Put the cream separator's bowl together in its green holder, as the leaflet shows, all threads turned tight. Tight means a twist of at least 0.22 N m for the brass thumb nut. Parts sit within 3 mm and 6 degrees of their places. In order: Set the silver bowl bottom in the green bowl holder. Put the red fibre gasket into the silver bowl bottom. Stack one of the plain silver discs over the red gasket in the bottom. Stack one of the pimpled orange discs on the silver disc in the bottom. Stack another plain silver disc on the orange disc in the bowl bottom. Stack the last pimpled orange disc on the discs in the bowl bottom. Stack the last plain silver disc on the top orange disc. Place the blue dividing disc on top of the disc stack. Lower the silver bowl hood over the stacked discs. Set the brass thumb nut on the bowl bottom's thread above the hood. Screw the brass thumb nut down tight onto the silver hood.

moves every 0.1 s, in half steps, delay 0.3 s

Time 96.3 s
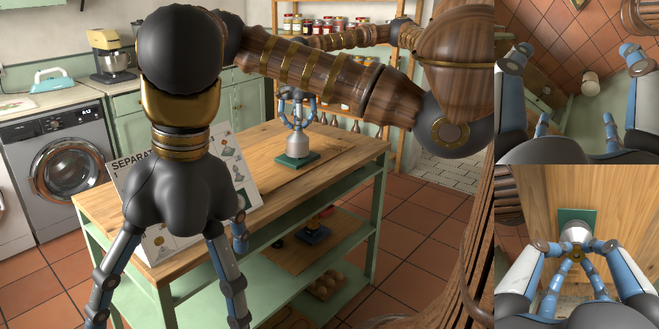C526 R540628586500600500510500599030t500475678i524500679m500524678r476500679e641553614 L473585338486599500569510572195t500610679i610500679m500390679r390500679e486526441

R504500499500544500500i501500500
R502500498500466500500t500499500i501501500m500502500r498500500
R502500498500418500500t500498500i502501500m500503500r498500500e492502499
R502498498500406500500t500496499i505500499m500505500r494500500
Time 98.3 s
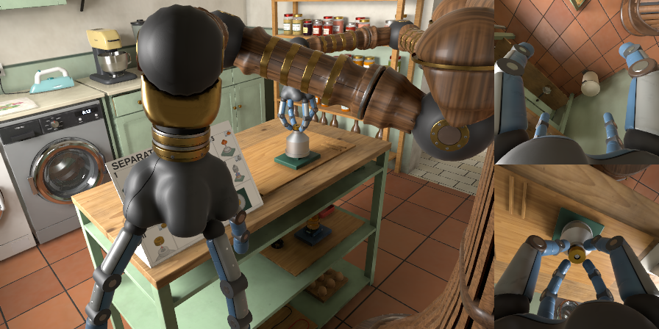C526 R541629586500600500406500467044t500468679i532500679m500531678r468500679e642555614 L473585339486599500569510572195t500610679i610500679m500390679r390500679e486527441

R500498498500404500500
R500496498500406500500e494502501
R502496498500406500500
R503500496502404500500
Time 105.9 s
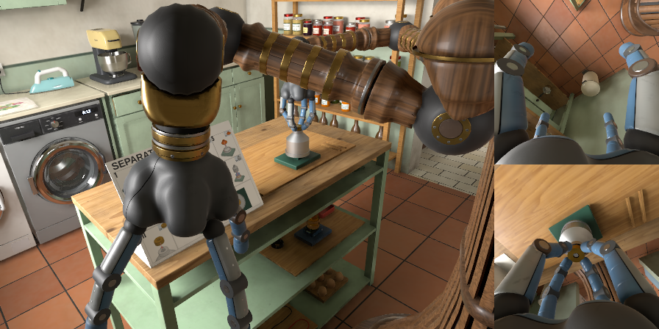C526 R541628586500600500585500447032t500474680i525500681m500525680r474499681e642556614 L473585338486599500569510572195t500610679i610500679m500390679r390500679e486525441

R502496498500570500500m500492496e494500501
R502498498500592500500m499491495r511500494
R502498498500596500500t500508496i489500494m499489494r513500493e494500501
R502498498500596500500t500509495i487500493m499487493r515499492
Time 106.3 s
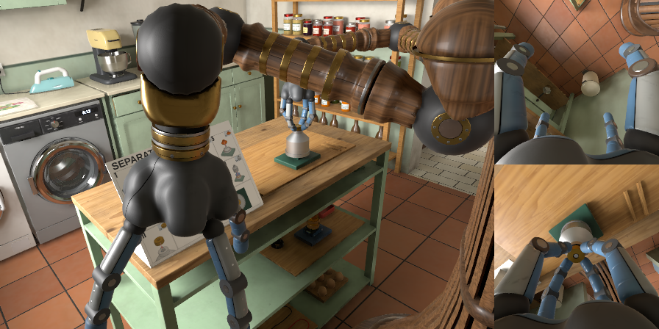C526 R541629586500600500574500433030t500474678i524500679m500524679r475500679e642557614 L473585339486599500569510572195t500610679i610500679m500390679r390500679e486525441

R502498498500596500500
R502496498500596500500e492498501
R502496498500596500500t500509496
R502496498500594500500
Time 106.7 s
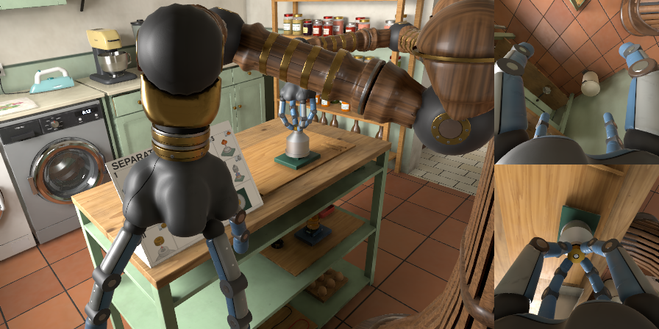C526 R541629586500600500511500401030t500475678i524499678m500524678r475500678e642557614 L473585338486599500569510572195t500610679i610500679m500390679r390500679e486525441

R502498498500594500500e492498501
R502498498500596498500
R502498498500596498500
R502498498500596500500e494500501
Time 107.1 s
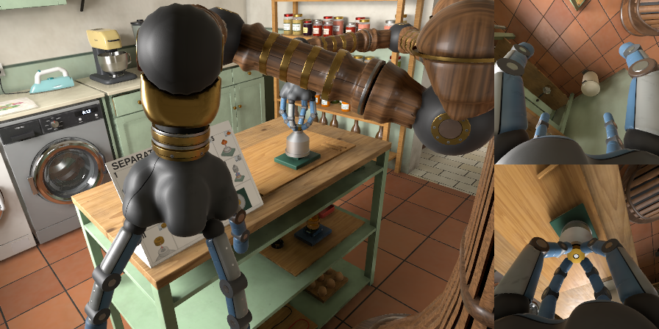C526 R541629586499600500442500419030t500475678i524499678m500524678r475500678e642558614 L473585339486599500569510572195t500610679i610500679m500390679r390500679e486525441

R502498498500596500500
R502498498500594500500
R503498496500594500500e494502501
R503498496500596500500i487501494m498487494r515498493
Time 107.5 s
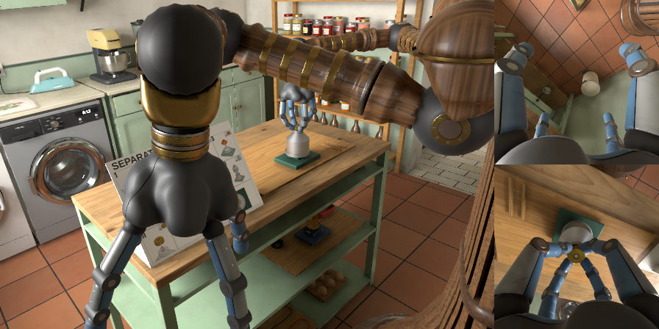C526 R541629586500600500402500479030t500475678i524500678m500524678r475500678e642557614 L473585339486599500569510572195t500610679i610500679m500390679r390500679e486525441

R502498498500596500500
R502498498500594500500e496500501
R502498498500594500500
R503498496500596500500
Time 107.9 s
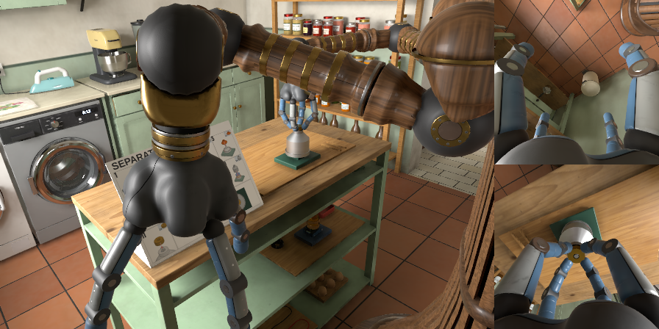C526 R541629586500600500409500541030t500475678i524500678m500524678r475500678e642558614 L473585338486599500569510572195t500610679i610500679m500390679r390500679e486526441

R503498496500596500500e494500501
R502498498500596500500
R502498498500594500500
R503498496500594500500
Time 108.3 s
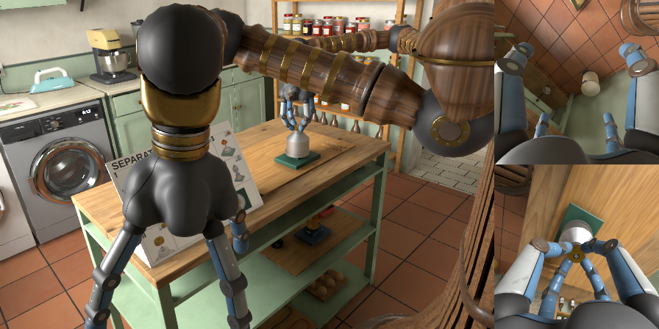C526 R541629586500600500468500595030t500475678i524500678m500524678r475500678e642559614 L473585339486599500569510572195t500610679i610500679m500390679r390500679e486526441

R503498496500596500500t500505498i493500497m499493497r507499497e494500499
R502496498500596500500t500501500i499500500m500500501r500501500
R502498498502572500500t500499500i501500500m500501500r499500500
R503498496500498500500t500499500i502500500m500502500r499500500e494500501
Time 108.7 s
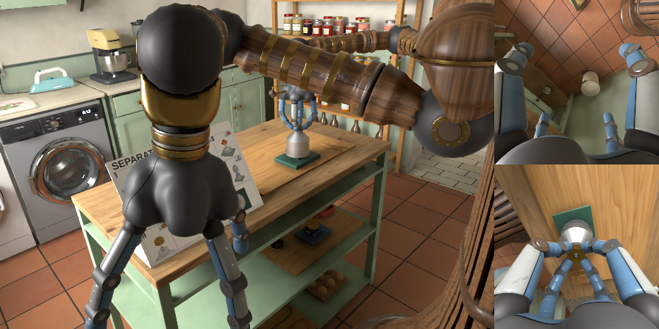C526 R541629586500600500538500592030t500475678i524500679m500524678r475500678e642560614 L473585339486599500569510572195t500610679i610500679m500390679r390500679e486526441

R503498496500432500500t500498499i502501499m499502499r498500499e494494499
R502498498500406500500t500497499i502500499m500503499r497500499
R502496498500404500500t500496499i503500499m500504500r496500500
R503500496500404500500t500498500i502500500m500503500e494500501
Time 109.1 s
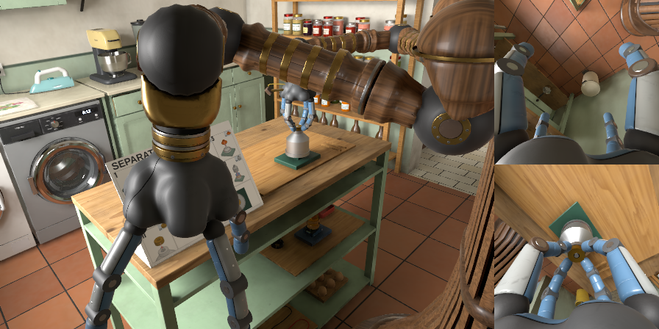C526 R541629586500600500559500581034t500472679i527500679m500526679r474500679e642559614 L473586338486599500569510572195t500610679i610500679m500390679r390500679e486525441

R500498498500404500500
R500498498500404500500t500501500e494494501
R500496498500404500500i501500500m500501500r499500500
R502498498500404500500t500499500m500502500r498500500
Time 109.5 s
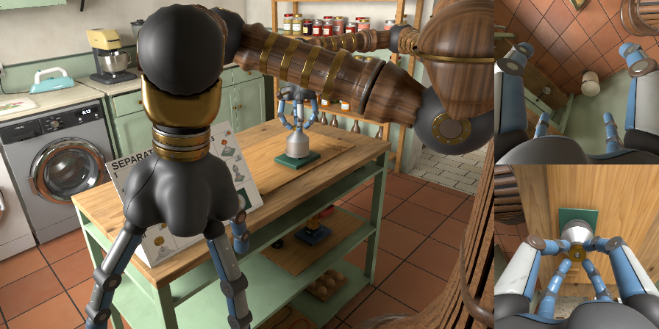C526 R541629586500600500490500599041t500469678i530500679m500529678r470500679e642559614 L473586339486599500569510572195t500610679i610500679m500390679r390500679e486525441

R500498498500406500500e494498501
R500498498500406500500t500499501i501500500
R500498498500404500500
R502500498500404500500e494498501
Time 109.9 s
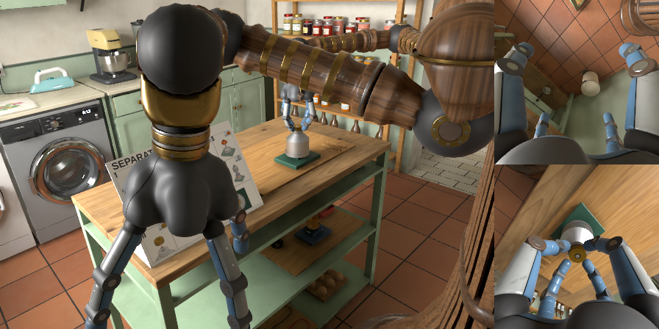C526 R541629586500600500432500574041t500470678i531500679m500530678r469500679e642559614 L473585338486599500569510572195t500610679i610500679m500390679r390500679e486526441

R502498498500406500500
R503498496500406500500
R501498496500404500500e494498501
R500498498500404500500
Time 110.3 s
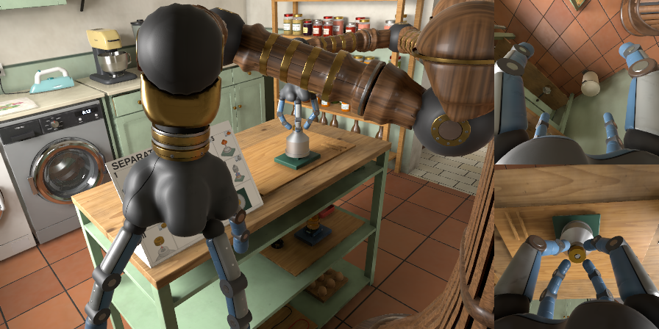C526 R541629586500600500400500501043t500469679i532500679m500532678r468500679e642558614 L473585339486599500569510572195t500610679i610500679m500390679r390500679e486526441

R502498498500406500500
R502498498500406500500e494496501
R500498498502404500500
R500498498502404500500t500504500i497500500m500497500r503500500
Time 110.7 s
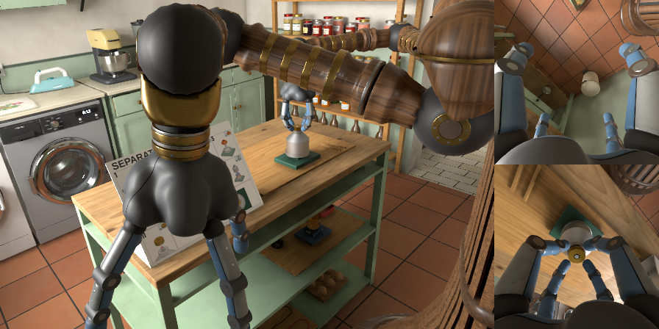C526 R541629586500600499425500434043t500469679i532500679m500532678r468500679e642557614 L473585339486599500569510572195t500610679i610500679m500390679r390500679e486525441

R503498496500404500500t500510500i491500500m500492500r509500500e496500501
R502498498500414500500t500512500i488500500m500489500r512500500
R502498498500450500500t500512500i488500500m500489500r512500500
R503498496500484500500t500503498i497500499m500499499r503500498
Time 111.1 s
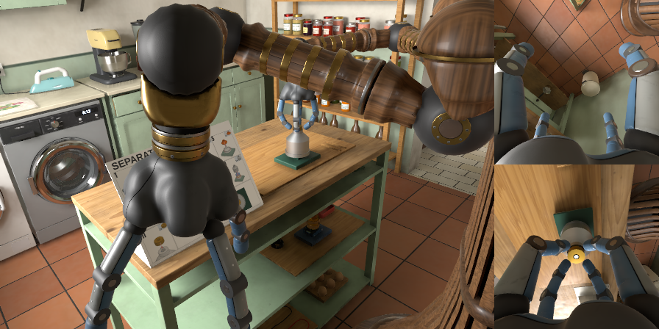C526 R541629586500600500488500401041t500471679i531500679m500531678r469500679e641557614 L473585339486599500569510572195t500610679i610500679m500390679r390500679e486525441

R503500496t500506495i495499495m501493495r508501494
Rt500510493i489499492m501487492r514501491
R501500496500510500500r515501492
R503498496500544500500t500511495i488499494m501486493r515501493e496498501
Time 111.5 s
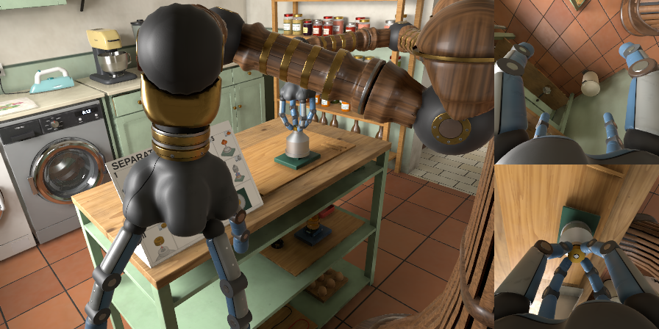C526 R541629586500600500520500402032t500475681i524501680m499526680r473499681e641557614 L473585339486599500569510572195t500610679i610500679m500390679r390500679e486525441

R503498496500576500500t500513494i486500493m500484492r517501492
R503498496500590500500t500514493i484500492m499482491r519500491
R500498498500592500500t500515492i482500490m499480489r521500489e494500501
R500498498500592500500
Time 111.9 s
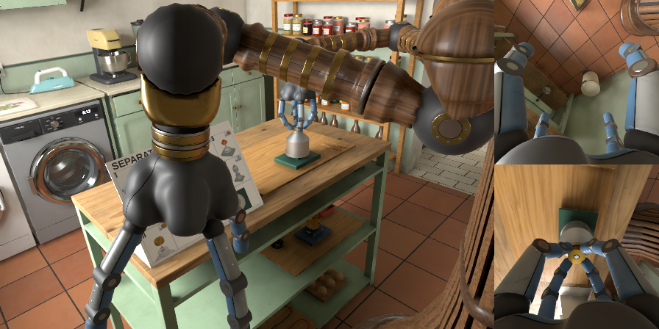C526 R541629586500600500506500400030t500476679i524500678m501525678r474500679e641557614 L473585339486599500569510572195t500610679i610500679m500390679r390500679e486525441

R502498498500592500500
R502496498500592500500e496500501
R502496498500592500500
R502496498500592500500
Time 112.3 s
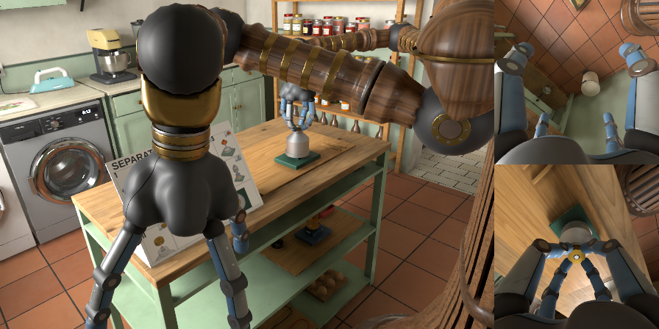C526 R541629586500600500434500425029t500477679i523500678m500525678r474500679e641557614 L473585339486599500569510572195t500610679i610500679m500390679r390500679e486525441

R502496498500594500500e494500501
R500498498500588500500
R502496498500564500500
R502496500500542500500
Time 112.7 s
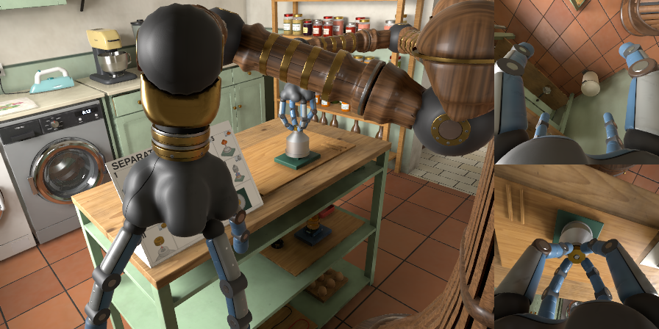C526 R541629586500600500401500486029t500477679i523500678m501525678r474500679e642558614 L473585338486599500569510572195t500610679i610500679m500390679r390500679e486525441

R502498498500532500500
R502496498500530500500
R502496498502532500500t500512493i485501492m498483491r518499491e492494501
R502498498502532500500t500514493i483501492m498481490r520499490
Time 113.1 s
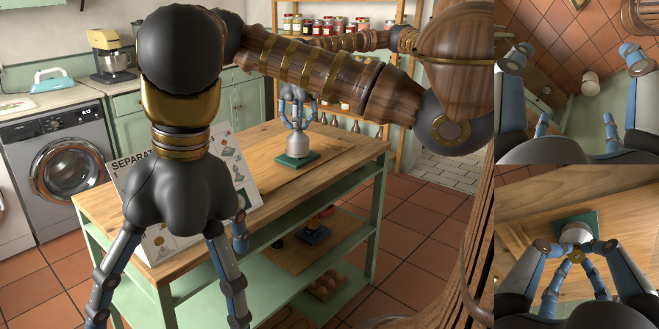C526 R541629586500600500405500530029t500477679i523500678m501525678r474500679e642558614 L473585338486599500569510572195t500610679i610500679m500390679r390500679e486526441

R502496498500532500500t500515492i482501491m498480489r521499489
R502496500500532500500
R502498500500532500500
R502498498500530500500
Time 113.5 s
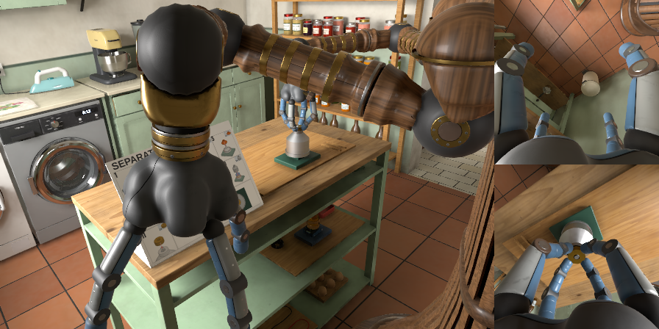C526 R541629586500600500415500552029t500477679i523501678m500525678r474500679e642558614 L473585338486599500569510572195t500610679i610500679m500390679r390500679e486526441

R502496498500530500500e492494501
R502496498500532500500
R502498498500532500500
R502498498500532500500
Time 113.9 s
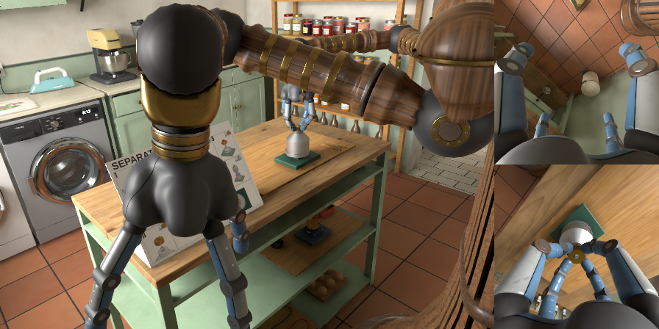C526 R541629586500600500428500569029t500477679i523501678m500525678r474500679e642559614 L473585338486599500569510572195t500610679i610500679m500390679r390500679e486526441

R502496498500532500500
R502496498500532500500
R502498498500532498500
R502496498502532498500
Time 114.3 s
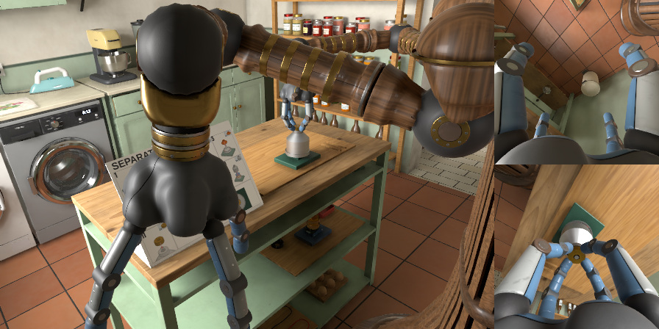C526 R541629586500600500449500586029t500477679i523501678m500525678r474500679e642559614 L473585338486599500569510572195t500610679i610500679m500390679r390500679e486526441

R502496498502532500500e494494499
R502498498500532500500
R502498498500532500500
R502496498500532500500m496479489
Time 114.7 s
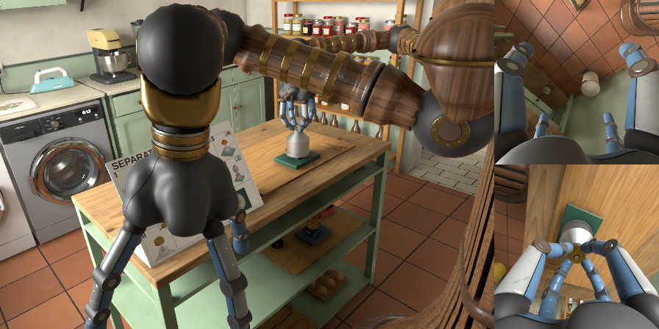C526 R541629586500600500471500596029t500477679i523500678m501525678r475501679e641559614 L473585339486599500569510572195t500610679i610500679m500390679r390500679e486526441

R502496498500532500500
R502498498500532500500e494496501
R502496498500534500500i482504491m494479489r520496489
R502496498500534500500
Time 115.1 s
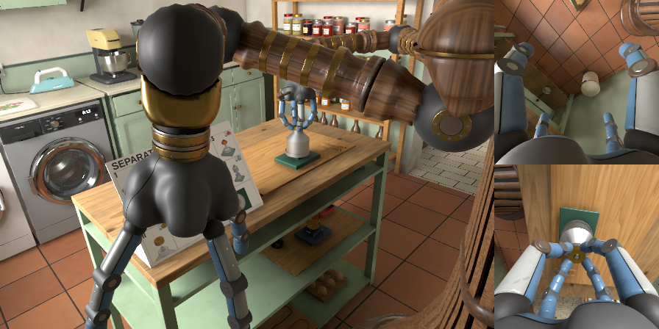C526 R541629586500600500495500600029t500477679i524499678m502525678r475502679e642559614 L473585338486599500569510572195t500610679i610500679m500390679r390500679e485525441

R502498498500534500500i482507490m491479488r520494489
R504496499502534498500
R502496498502532498500t500514493i482509490m489479489r520492489
R502496498500534500500
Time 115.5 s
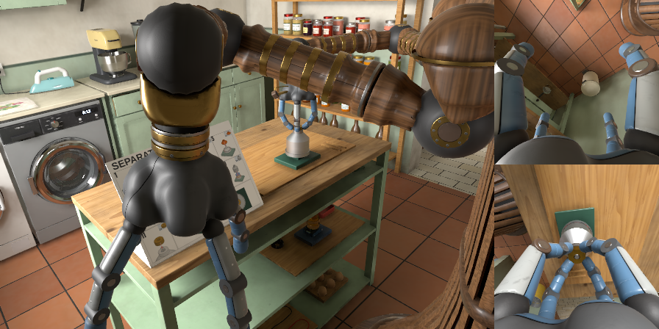C526 R541629586499600499519501598029t500477679i524497678m504525678r475503679e642559614 L473585338486599500569510572195t500610679i610500679m500390679r390500679e486526441

R504496499500534500500i482511491m487479489r521491489e496498499
R504496499500532500500
R504498499500524500500i483513491m486479488r521490489
R504498497500518500500
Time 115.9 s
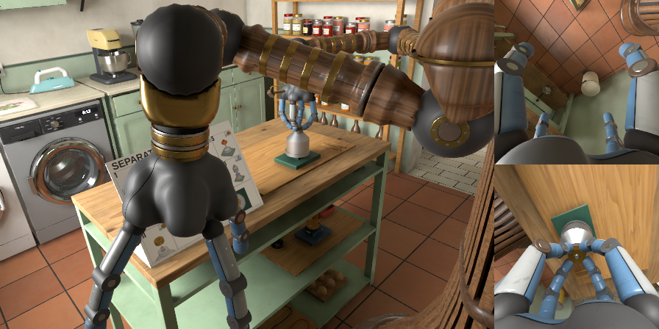C526 R540629586500600500539500592029t500477678i523497678m505526678r475503679e642560614 L473585338486599500569510572195t500610679i610500679m500390679r390500679e486526441

R502498498500514500500
R502498498500512500500
R502498498500514498500t501514493i482510490r519489489
R502498498500498500500
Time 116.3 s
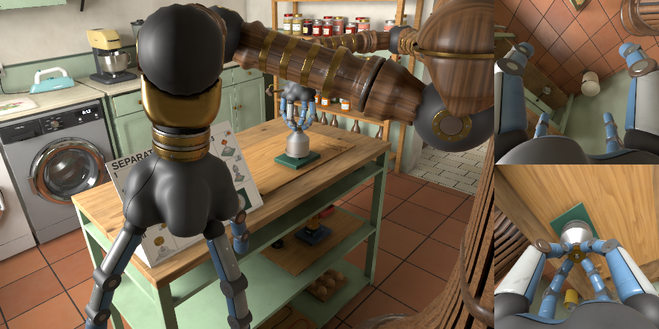C526 R541629586500600500555501583029t500477679i524499679m502525678r476502678e642560614 L473585338486599500569510572195t500610679i610500679m500390679r390500679e485525441

hold
hold
hold
Rt501514492i481510489
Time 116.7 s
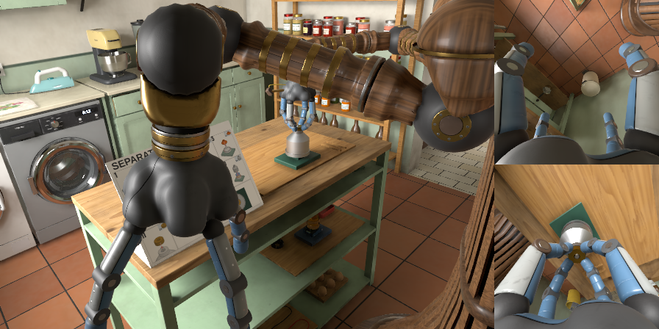C526 R541629586499600499556501583029t500477679i524500679m501525678r476501678e642560614 L473585339486599500569510572195t500610679i610500679m500390679r390500679e486525441

R502498498500506500500
R502498498500514500500
R502496498500524500500
R502496498500520500500t501514493i481511490r518489490
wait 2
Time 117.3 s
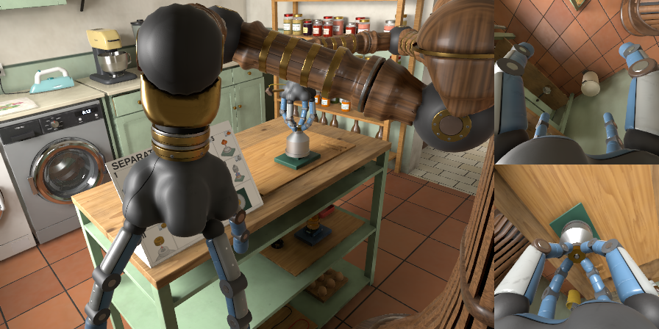C526 R541629586499600499558501581029t500476679i524500678m501525678r476501678e642560614 L473585339486599500569510572195t500610679i610500679m500390679r390500679e486525441

Rt501512494i484505492m496483491r515495492
R502494498t500505498i494503497m497494497r506497497
Rt500499500i501500500m500501500r499500500
R502492498i500501500m499500500
R502476498504504503500i500501500m499501500r499500500
R503454496505502505500t500499499i500501499r499500499e500468502
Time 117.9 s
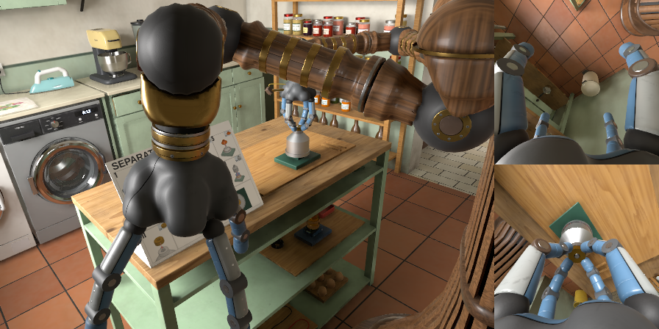C526 R541629586499600499564501577030t500476679i525499679m502525678r476501678e642561614 L473585339486599500569510572195t500610679i610500679m500390679r390500679e486525441

R509430491507500507500t500497499i503500499m500504500r496500500
R516416482511500511500t500490500i510500500m500510500r490500500
R528420471518500518500t500487500i513500500m499514500r487500500
R539432463521500525500m499510500r489500500
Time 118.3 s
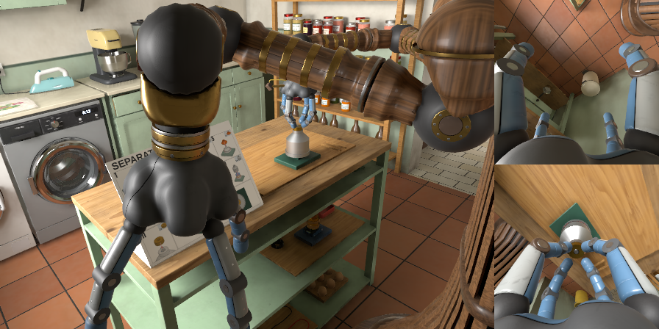C526 R541624586497600501565501576032t500475679i526500679m501526678r474500678e643557614 L473585339486599500569510572195t500610679i610500679m500390679r390500679e486525441

R544438459523500527500e560468490
R546440460523500525500
R537452465517500520500
R525468475512500514500
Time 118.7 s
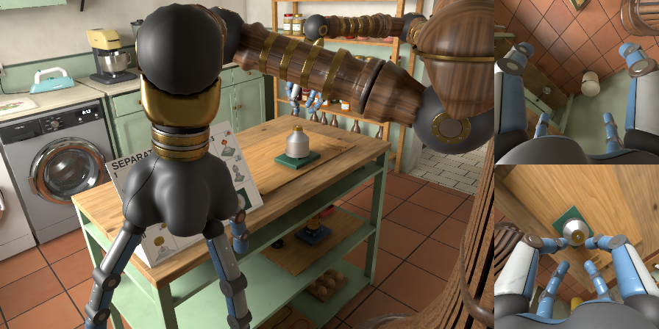C526 R546607581484598514565500576056t500462679i537500679m500538678r463500678e653549613 L473585338486599500569510572195t500610679i610500679m500390679r390500679e486525441

R512484487
R503496496502500502500
R500500498
hold
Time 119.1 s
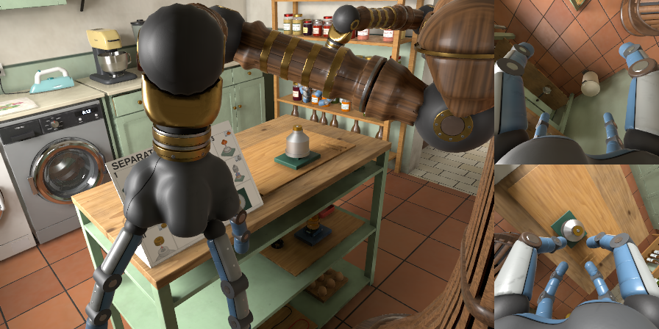C526 R553597575470592527565500576059t500461679i539500679m500539678r460500678e663544610 L473585338486599500569510572195t500610679i610500679m500390679r390500679e486525441

hold
hold
R503498496
R504498497
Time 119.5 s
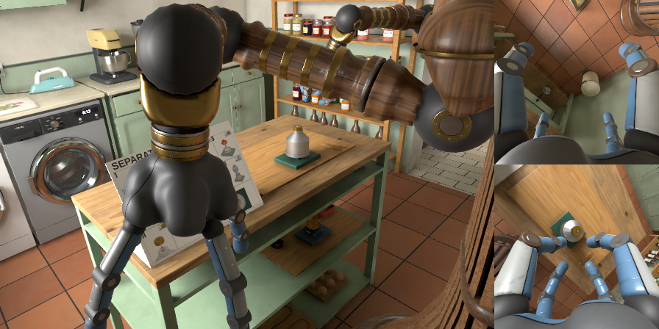C526 R553596574468590528565500576059t500461679i540500679m500539678r460500678e663544610 L473585339486599500569510572195t500610679i610500679m500390679r390500679e486525441

hold
hold
hold
hold
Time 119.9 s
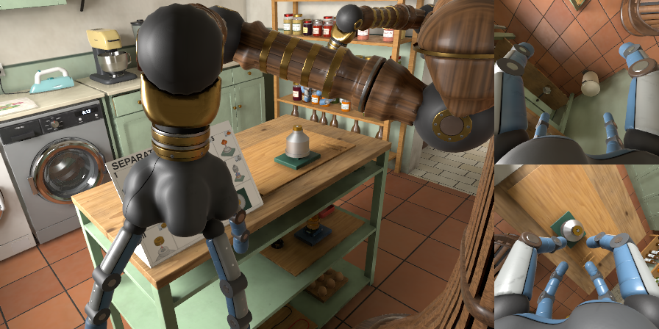C526 R554596574468590528565500576059t500461679i540500679m500539678r460500678e664544610 L473585339486599500569510572195t500610679i610500679m500390679r390500679e486525441

hold
hold
hold
hold
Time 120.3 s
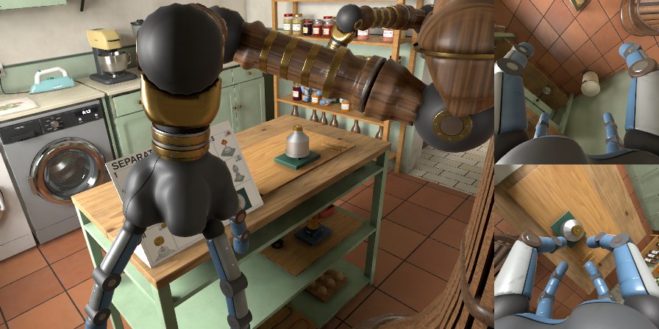C526 R554596574468590528565500576059t500461679i540500679m500539678r460500678e664544610 L473585339486599500569510572195t500610679i610500679m500390679r390500679e486525441

hold
hold
hold
hold
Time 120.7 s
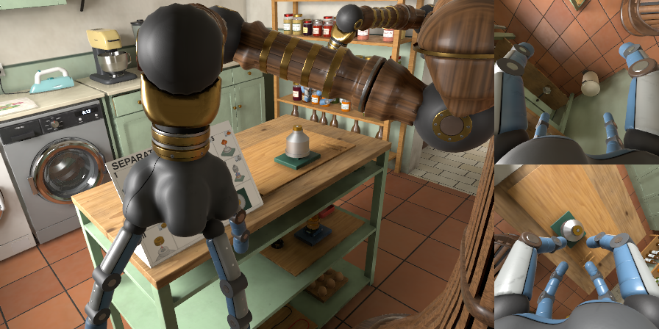C526 R554596574468590528565500576059t500461679i540500679m500539678r460500678e664544610 L473585339486599500569510572195t500610679i610500679m500390679r390500679e486525441

done
